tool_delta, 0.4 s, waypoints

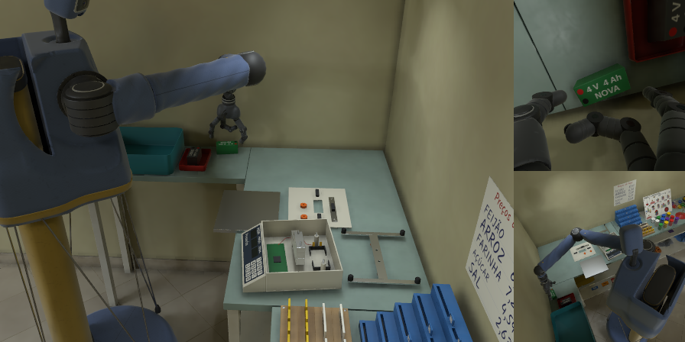R -140 970 2051, -4 99 9, -93 -7 37, 71, tips 0 -65 175, 15 82 178, -15 -26 119. Base. Camera 1048, 0 49 87, 100 1 0

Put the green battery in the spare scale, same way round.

R502499532499499500497t500503499i500500500m500500500 B500500500
